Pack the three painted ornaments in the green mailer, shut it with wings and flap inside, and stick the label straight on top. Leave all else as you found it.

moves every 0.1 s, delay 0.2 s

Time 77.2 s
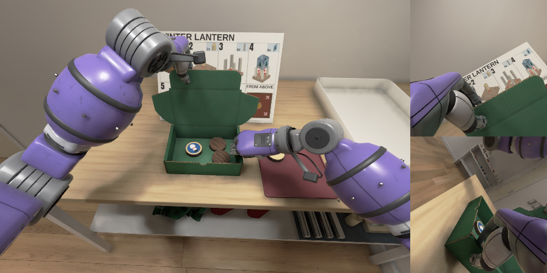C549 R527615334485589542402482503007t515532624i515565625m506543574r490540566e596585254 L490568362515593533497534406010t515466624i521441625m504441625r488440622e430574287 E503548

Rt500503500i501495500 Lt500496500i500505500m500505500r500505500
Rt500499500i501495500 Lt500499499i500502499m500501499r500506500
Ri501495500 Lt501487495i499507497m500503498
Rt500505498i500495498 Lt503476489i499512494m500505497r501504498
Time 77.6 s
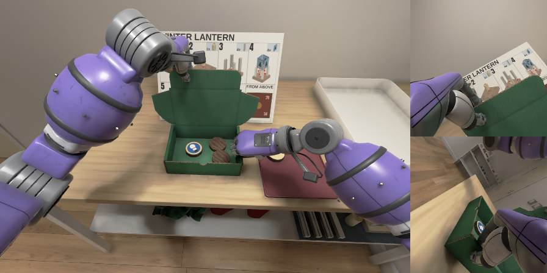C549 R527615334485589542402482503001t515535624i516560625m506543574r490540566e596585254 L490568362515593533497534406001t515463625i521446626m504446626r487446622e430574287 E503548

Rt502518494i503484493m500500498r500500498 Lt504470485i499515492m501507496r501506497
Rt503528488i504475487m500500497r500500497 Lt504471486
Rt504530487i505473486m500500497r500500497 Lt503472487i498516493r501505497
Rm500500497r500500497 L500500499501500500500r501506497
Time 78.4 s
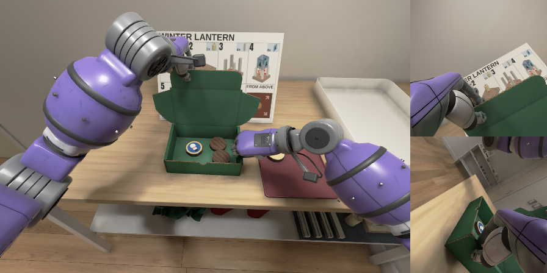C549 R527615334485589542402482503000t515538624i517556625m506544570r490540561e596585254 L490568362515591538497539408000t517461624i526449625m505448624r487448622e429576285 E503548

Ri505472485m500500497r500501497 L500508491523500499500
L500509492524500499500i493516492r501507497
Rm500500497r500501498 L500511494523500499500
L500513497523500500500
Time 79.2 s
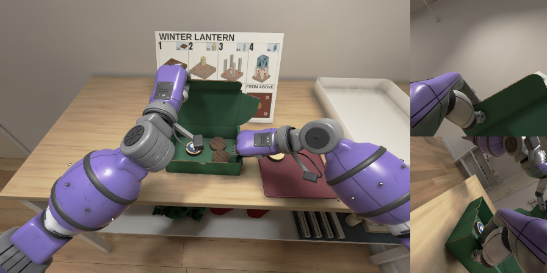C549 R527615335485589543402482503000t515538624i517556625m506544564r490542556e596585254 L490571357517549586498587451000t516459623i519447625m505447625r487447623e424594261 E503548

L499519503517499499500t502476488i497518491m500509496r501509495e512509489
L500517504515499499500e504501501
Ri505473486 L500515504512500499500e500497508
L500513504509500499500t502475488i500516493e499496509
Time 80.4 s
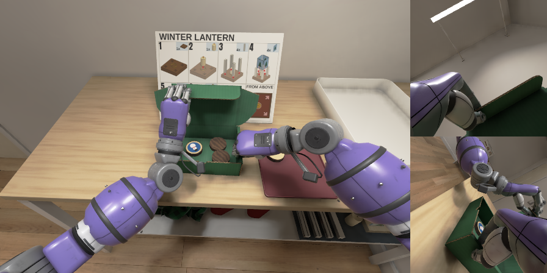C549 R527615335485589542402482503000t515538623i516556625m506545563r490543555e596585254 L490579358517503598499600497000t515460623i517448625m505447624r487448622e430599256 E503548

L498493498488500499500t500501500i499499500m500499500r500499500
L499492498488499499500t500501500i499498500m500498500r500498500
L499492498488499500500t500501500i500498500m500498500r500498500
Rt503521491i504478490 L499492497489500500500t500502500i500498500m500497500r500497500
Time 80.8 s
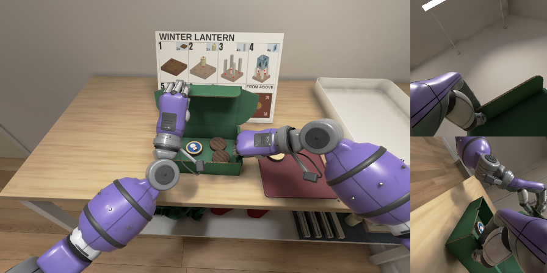C549 R527615334485589542402482503000t515538623i516556625m506545563r490543555e596585254 L490577358517516597499599484001t515462624i516446625m505446625r487446622e430600253 E503548

Rt501507498i501492498 L499492497490500500500t500508500i500491500m500492500r500491499
Rt500499500i500501500 L499494497491500500500t500514500i502486500m500486500r500484500
Ri499501500 L500494497491500500500t500513500i502486500r501489499
Rt500499499i500501499 L500494495492500501500i503491500m500492500r500491500e492496507
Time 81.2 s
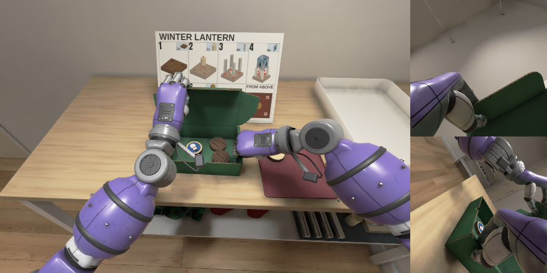C549 R527615334485589542402482503000t515537624i516557626m506545563r490543555e596585254 L490574356517531594499595469012t515467624i517440625m505439625r487439622e434603248 E503548

Rt500498500i500502500 L498492486494500501500
Rt500494500i499506500m500500502r500499502 L496489477i502499500r500498500
Rt500489501i499511500m500500504r500499505 L495488472
R500498500t500496501i499503500m500499504r500499506 L492489474499501498500t500499500i501501500m499501500r500502500
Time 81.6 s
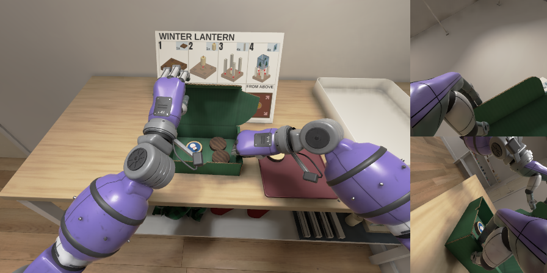C549 R527615334485589542402482503003t515535624i516560625m506545563r490543555e596585254 L489571351517540590498591459034t515478624i520429625m505429625r487428622e430601250 E503548

R500489500t501495500i500505500m500497505r500499505 L480492484489504491500t500494499i500502500
R500479500t500496500i500503500m500499505r500499505 L469497494478508484500t500499500i500501500r500501500e451472507
R500475501m500500503r500499504 L465500497473510482500t500494499i500503500m500501500
R501476501499501501500m500500502r500499503 L465501497474509482500t501486497i500508498m500504499
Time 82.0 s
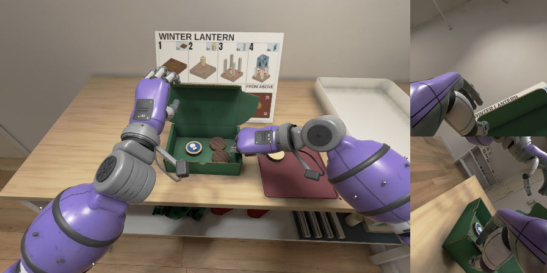C549 R527611334485589542402482503013t515527624i515568625m506542569r490541562e596584255 L483567342525549584505586449030t515475624i521430625m504429625r487429622e422599245 E503548

R509480502492506508500t500499500m500500502 L464502498472508479500t500498500i500501500m500501500
R517485504484510517500m500500502 L465503499471507477500t500507502i500497501m500499501
R521488505479512521500m500500502 L468504503471505475500
R520489505478513521500m500501502 L474508508472504475500
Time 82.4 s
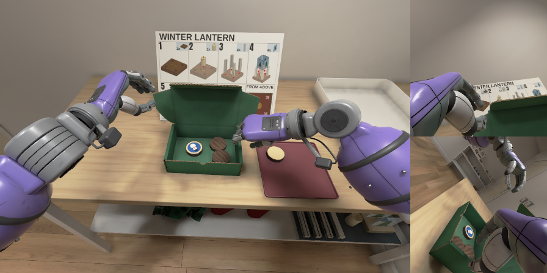C549 R529602335480591536404475511018t515524624i515570625m506543572r490540566e598581257 L468569340552566555518555418021t516468623i521434624m504432624r488429621e399582246 E503548

R520489505479514520500 L479511515477503476500i500499500
R520489505479515519500 L484515522483502478500
R520490505481516517500 L491519528490502481500
R519490505482519516500 L496522532496502484500
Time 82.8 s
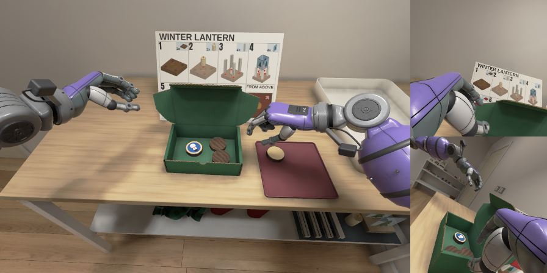C549 R537597336456589513420455541018t515524624i515570625m507543574r490540566e600581255 L458573344577557528525513404031t515476625i521430625m504430625r488429621e386565245 E503548

R517491506483521516500 L499523534499502486500
R515491507484522516500 L499522533500502487500
R512491510485522516500 L500514520500501492500
R508492512485522517500
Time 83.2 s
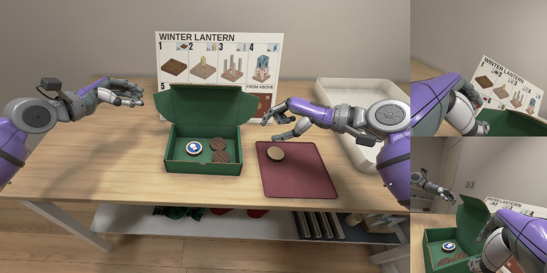C549 R545592338438578505449454573018t515524624i515570625m507543574r490540566e602581250 L457581358590539521523501403032t515477625i521430625m504430625r488429621e391570253 E503548

R505492515484521519500e503500495
R503493519483520520500
R501494522483520520500
R498495524483520521500
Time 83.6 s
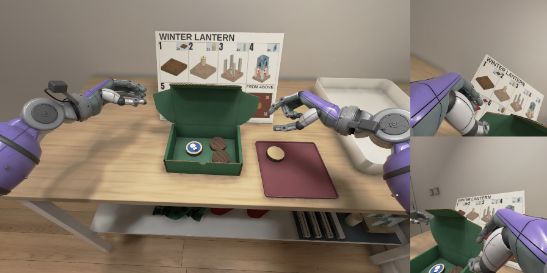C549 R547587345421561511487466593018t515524624i515570625m507543574r490540566e604581246 L457583361592534521522500403032t515477625i521430625m504430625r488429621e396574256 E503548

R497494524483520521500
R497495522485519519500
R498496514491512512500
hold
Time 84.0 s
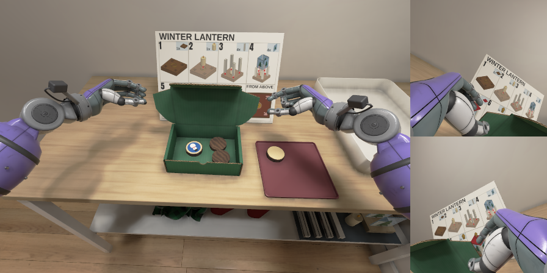C549 R546584355411539523522493597018t515524624i515570625m507543574r490540566e602582249 L457583361592534521522500403032t515477625i521430625m504430625r488429621e396574256 E503548

hold
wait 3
R499501500
hold
hold
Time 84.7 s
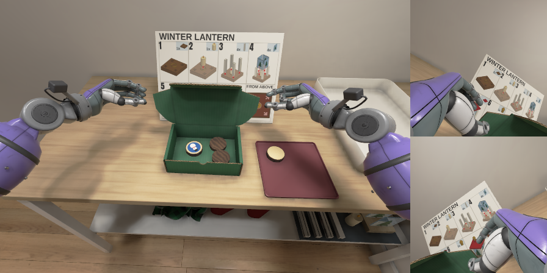C549 R546583358410534527529499596018t515524624i515570625m507543574r490540566e601583250 L457583361592534521522500403032t515477625i521430625m504430625r488429621e396574256 E503548

hold
R500500500499501500500 L500500504500501500500
R500500502499502500500t500503500i500497500 L502500508t500496500i500503500m500503500r500503500
R495502504t500505500i500495500 L508502507500501500500t500494500i500505500m500505500r500505500
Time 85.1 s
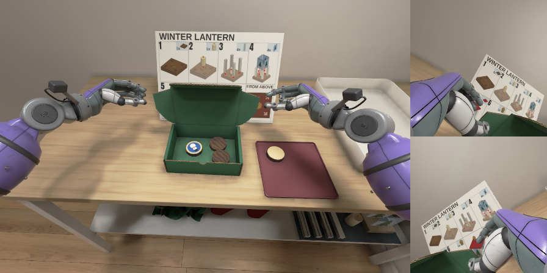C549 R546583358410534527529500596018t515524624i515570625m507543574r490540566e600583250 L457583361592534521522500403032t515477625i521430625m504430625r488429621e396574256 E503548

R488505505i500495500 L514506504i500505500m500505500
R485506505t500502500i500498500 L516506504t500496499i500502500m500501500r500503500
R484506505t501507498i501493498m500500499r500500499 L516506504t500491498i500504499m500502499
R485506505t500501500i500498500m499500500r500500501 L516506503t499500500i500501500m500501500r500501500
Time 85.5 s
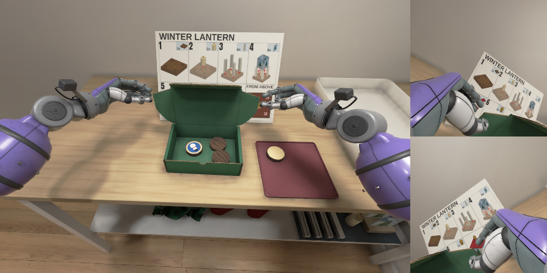C549 R542585359411534528530500595012t515528624i515566625m507544574r490540566e598584251 L461585364592534520521500402021t515471625i521435625m504435625r488434621e399575259 E503548

R486505504t500505499i500494499m500500499r500500499 L514505503t499501500i500502500m500503500r500502500
R491503503t499498501i499502501m500500501r500500501 L509503502t500499501i500503501m500504501r500505500
Rt500502501i500497501 Li500504500m500505500
Rt500502501 Lt500496500i500505500m500506500r500505500
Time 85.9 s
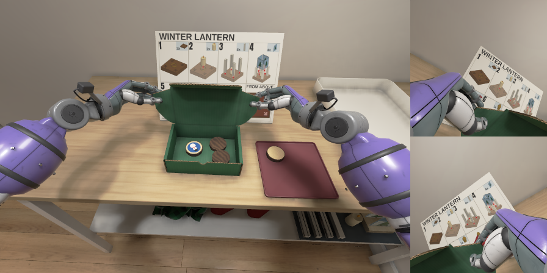C549 R536587361410534528530500595005t515532623i516561625m506543573r490540565e594587254 L467587365592534520521500402017t515469624i521437625m504437625r488436621e402577262 E503548

Rt500504500i501495500 Lt500495500i500506500m500506500r500505500
Rt500505500i501493500 Li500505500m500506500r500505500
Rt500505500i501494500 Lt500496500i500506500m500506500r500505500
Rt500505500i501493499 Lt500499500i500505500m500503500r500506500
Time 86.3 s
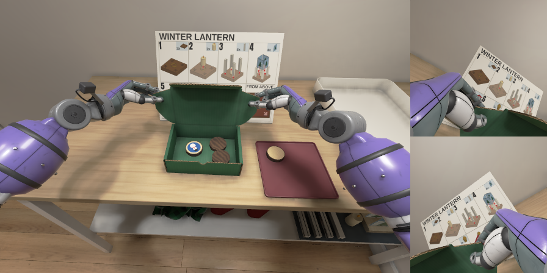C549 R536587361411534529530500595002t515534624i516558626m506543575r490540566e593587254 L468587365592534520521500402005t515464624i521443626m504444626r488443622e402578262 E503548

Rt500505500 Lt500493497i500504498m500502498r500501499
Rt500502499 Lt501486495i499506497m501502498r500502499
Rt501508497i501491497m500500498r500500498 Lt502482493i499506496m501503497r500503499
Rt501514494i502484494m500500497r500500497 Lr501502499
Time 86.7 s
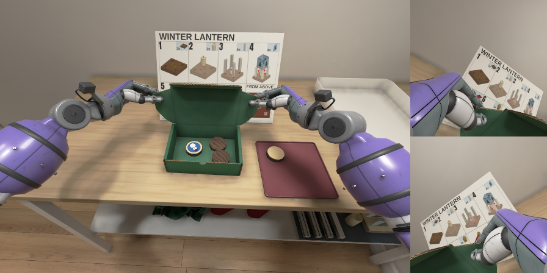C549 R536587361411534529530500595000t515538625i517553626m506543575r490540566e593587254 L468587365592534520521500402000t515463624i521448625m504447625r487445622e402578262 E503548

Rt502517493i503482492m500500497r500500497 Li500508497m500505498r501503499
R500500500m500500497r500500497e511490501
Rt502517494i503483493m500500497r500500497e522479503
Rm500500497r500500497e524474505
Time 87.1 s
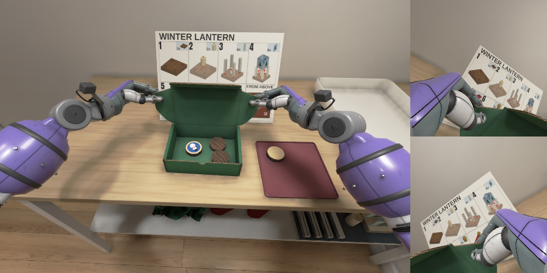C549 R536587361411534528530500595000t515539624i517551625m506544571r490540563e593587254 L468587365592535520521500402000t515461624i521448625m504447625r488445622e403578262 E503548

Rm500500497r500500497e521475506
Re518475506
Rm500500497r500501497e515476506
Re512477506
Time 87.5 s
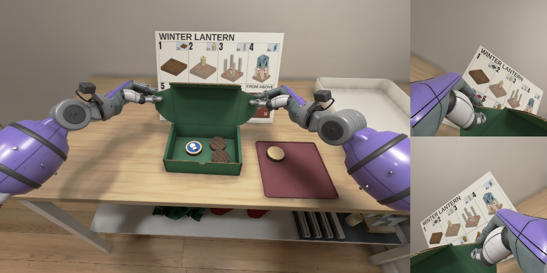C549 R536587361411534529531500595000t516539624i518552626m506544568r490540559e602577256 L468587365592534520521500402000t515461624i521448625m504447625r488446622e402578262 E503548

Rm500500497e510480506
Rm500501498r500501499e508482506
R500500499e506486504
R497500495501504501500e498510493 L500501495500495499500
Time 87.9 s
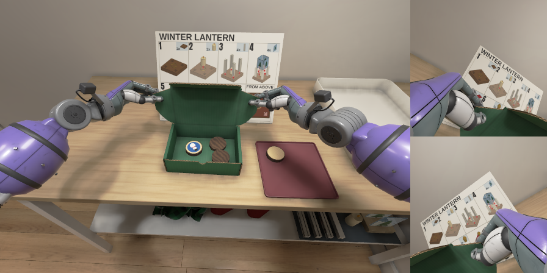C549 R536587361411534529531500595000t516539624i518552626m506544564r490541557e608567259 L468587365592534520521500402000t515461624i521448625m504447625r488446622e403578262 E503548

R496500490501510501500e488537479 L502501489500490498500
R496501486501515501500e480549472 L504501485500487498500r500504498e512527476
R494501484501518502500e469554470 L506501484501483498500
R493502483501521503500e458556469 L507502482501479497500
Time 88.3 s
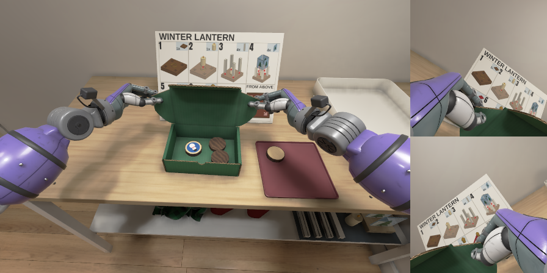C549 R535587359413534537539500592000t516540624i518552626m506545563r490542556e607571256 L468587363590533529530501405000t515461624i521448625m504447625r488445622e401579259 E503548

R491503482502522502500e448553470 L508503481501477497500
R488504482502523502500e441547472 L509504481501477497500
R487506483502521503500 L510506482501479497500
R487507485502519502500 L511507484501482497500e560520472
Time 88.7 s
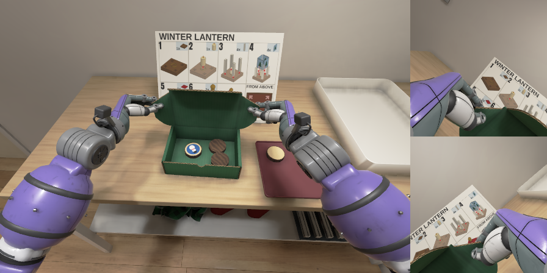C549 R534588352428530562565499576000t515541624i518553626m506545563r490542556e592592243 L469587356578530555558501418000t515461624i521448625m504447625r487446621e419598245 E503548

R486508487502516502500 L511507486501485497500e547511477
R485508489501513502500t503514495i502481492m500501499r500501499e461513485 L512508487501487498500e540507479
R486508491501510501500e475507491 L512508489501490498500e533503482
R487509492501508501500e480505492 L512508491501492498500e529501484
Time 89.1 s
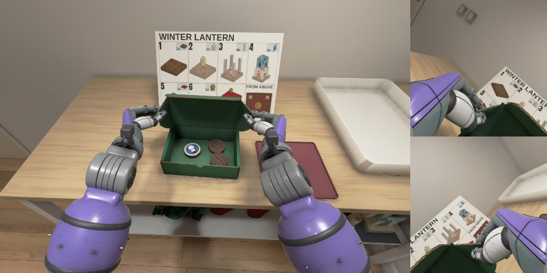C549 R530589347446525580583500556000t516541624i518553626m506545563r490542556e569605233 L472589350562526574576501436000t516461624i521448625m504447625r487447621e444608233 E503548

R488509494500505501500e485503494 L512508492500495499500e522500487
R489510495500503501500t502516493e490502496 L512509493500497499500e514500490
R490510495500502501500e494501496 L511510494500499499500t500486495i499510496m500507497r501500500e509500490
R490512495499501500500e498501497 L511511494499500499500e506499491
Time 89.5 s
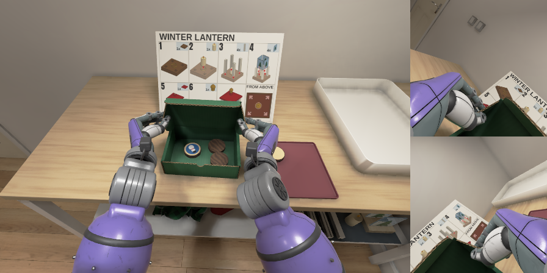C549 R527591343455523586588500547000t516539624i516552626m506546563r490543555e561607230 L474591346553523582584501445000t516460624i522445626m504445626r488448620e456609226 E503548

R491513495499500500500e501500497 L510512494499500499500e502499491
R492514494498500500500e503500496 L509514493498500499500e499499491
R494516494498500500500e504500496 L507516493498501500500e498499491
R495517494498500500500e505500495 L506516494498501500500e497500491
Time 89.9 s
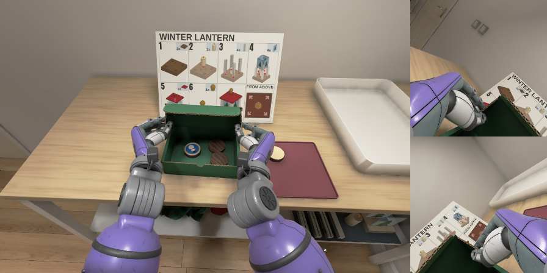C549 R525593340458521588590499543000t515539624i516553626m506546563r490543555e560608228 L476593343550521584586501449002t515461624i522443626m503444627r488448620e459608221 E503548

R496518494 L505516495t502487495m501510495r499499500e495500492
R498518494497499500500 L503516495498501500500e492499493
R500517494497500500500 L501515495498500500500e488499495
R501515495 L500513495e487500497
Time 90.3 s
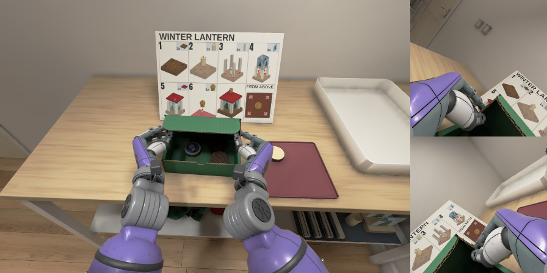C549 R525598337460521589591499541000t515539624i516553626m506546563r490543555e562608225 L476598340549522585587501450002t514461624i522443626m503444626r488448620e459608216 E503548

R501511498 L501509498t503486495i498513495m501508496e491501499
Le495500501
hold
hold
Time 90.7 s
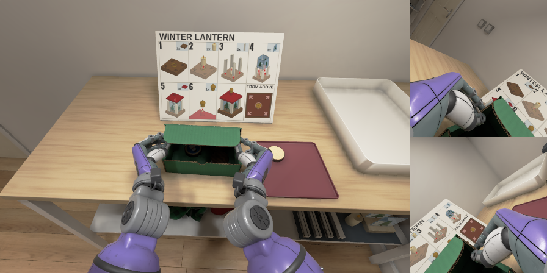C549 R525601335461522589591499541000t515537624i516552626m506546563r490543555e562608222 L475602338548522585587500451000t514461624i522445626m503446626r488447620e456608214 E503548

Lt502491497i499508497m501505497
Lt500498499i500502499m500501499
Lt500501500i500499500m500499500r500499500
Lt500501500i500499500m500498500r500498500
Lt500502500i500498500m500498500r500497500
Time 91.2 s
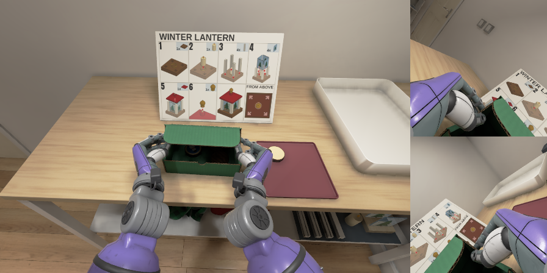C549 R525602335461522589591499541000t515537624i516552626m506546563r490543555e562608222 L475602338548523585587500451001t514462624i521445626m504445626r488447620e455608214 E503548

Lt500502500i500498500m500498500r500497500
Lt500507500i500493500m500491500r500492500
Lt500512500i499487499m500487499r500489501
Lt500512501i499485499m500485499r500488501
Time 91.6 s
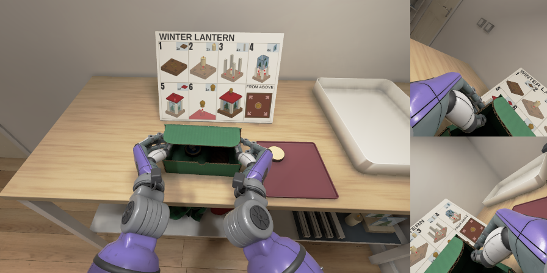C549 R525602335461522589591499541000t515537624i516552626m506546563r490543555e562608222 L475603338549523584587500450008t514464624i522441626m504442626r487444620e455608214 E503548

L500500500i500492500m500493500r500491501
Lt501503500i500499500
Lt501501500m500502500
L500499496i500502500r500499500e497500498
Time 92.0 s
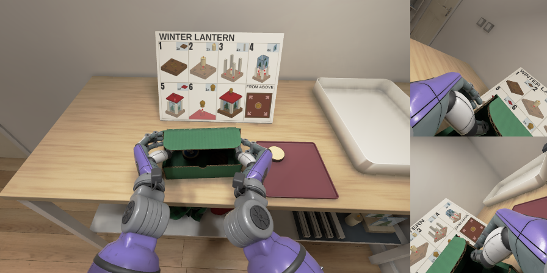C549 R525602335460522589591500541000t515537624i517551625m506546563r490543555e562608222 L476603338549523584587500450034t514476625i521427625m504428625r487430622e455608215 E503548

L500496485e487499490
L500494475t500504500i500497500m500497500r500496500e477496484
L496493472499501500500e471494482
L487495478497503500500e465492486
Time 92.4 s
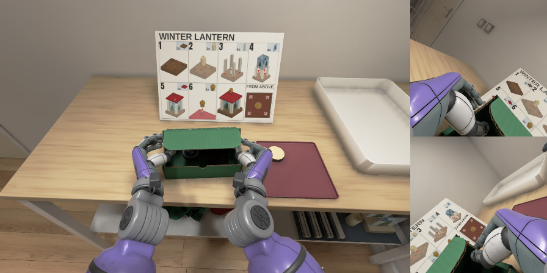C549 R525602335460522589591500541000t515537624i517551625m506546563r490543555e562608222 L475601333549523584587500450033t515477625i521429625m504429625r487429622e452607212 E503548

L470498488494508500500e439487497
L458497497491513501500t500503500i500497500m500496500r500497500e414476511
L461494507489517501500t500508500i500491500m500491500r500491500e404464527
L473490515487519501500t500513500i500486500m500486500r500486500
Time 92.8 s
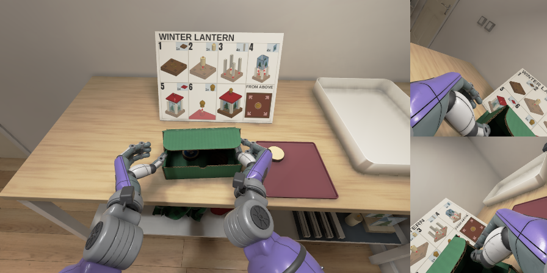C549 R525602335460522589591500541000t515537624i517551625m506546563r490543555e562608222 L467600325555529578582497443040t515481624i521426625m504426625r487425622e434604207 E503548

L484486523485521502500t500517500i500484500m500484500r500484500
L492484527484522502500t500518500i500484500m500483500r500484500
L495484528484522502500t500512500i500489500
L495485527485520502500
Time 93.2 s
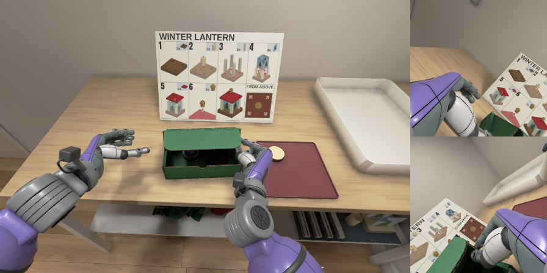C549 R525602335460522589591500541000t515537624i517551625m506546563r490543555e562608222 L457595332574543551562485423073t515497625i521409625m504409625r487408622e397584224 E503548

L498487527485519502500
L505490528485519501500
L515495527486519501500
L524502525488518501500
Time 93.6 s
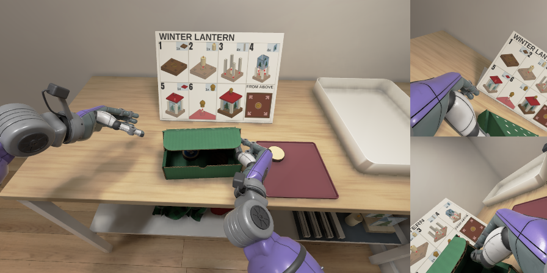C549 R525602335460522589591500541000t515537624i517551625m506546563r490543555e562608222 L457590342583553517539467414090t515506625i521401625m504400625r487401622e385561247 E503548

L530507522489516501500
L534511521490515501500
L535512520491513501500
L536513520491513501500
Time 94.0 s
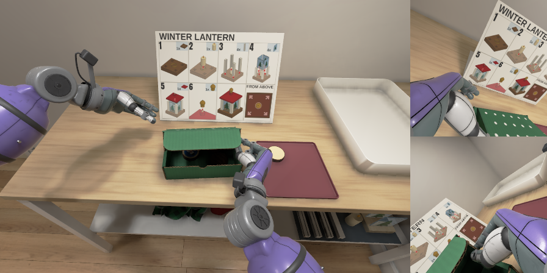C549 R525602335460522589591500541000t515537624i517551625m506546563r490543555e562608222 L467591351583554485516451414090t515506625i521401625m504400625r487401622e396565267 E503548

L535514520491513501500
L535514520491513502500
L524509513494508502500
Ri503484493 L508503505498502501500
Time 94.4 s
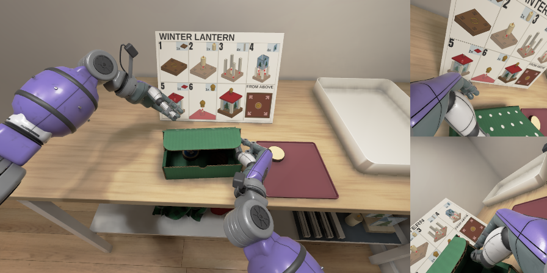C549 R525602335460522589591500541000t515537624i517551625m506546563r490543555e562608222 L482597359577550461499439421090t515506625i521401625m504400625r487401622e416566285 E503548

L499501501
hold
hold
L494500491500495500500
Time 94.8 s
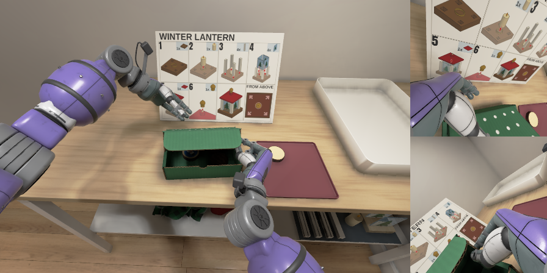C549 R525602335460522589591500541000t515538624i517551626m506546563r490543555e562608222 L486598361574549455496436423090t515506625i521401625m504400625r487401622e426563292 E503548

L487500481499490500500
L488500483499491500500
L495500493
hold
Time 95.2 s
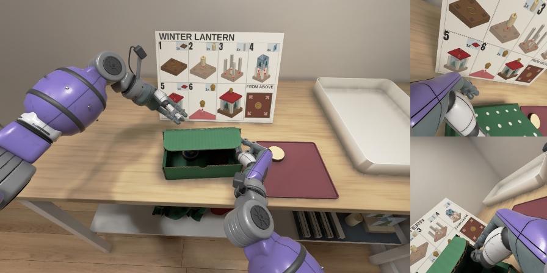C549 R525602335460522589591500541000t515538624i517551625m506546563r490543555e562608222 L483598356578550462503436423090t515506625i521401625m504400625r487401622e419566287 E503548

hold
L506508501498500500500
Rt504529487i505474486m500499501r500500501 L513515502496500500500
Rt506539478i508463476 L515517502496500499500
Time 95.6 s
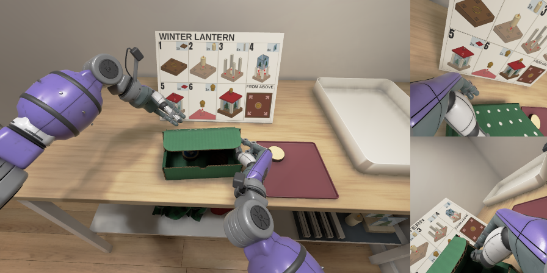C549 R525602335460522589591500541000t515538624i517551625m506546563r490543555e562608222 L483598356579549463505436424090t515506625i521401625m504400625r487401622e416567285 E503548

Rt504531485i506471484 L513515502497500500500
Rt501511496i502490496m500501499r500500499 L508511500498500500500
Rt500499500i500501500r500500499 L504504498499500500500
Rt500498500i500502500 L501502497
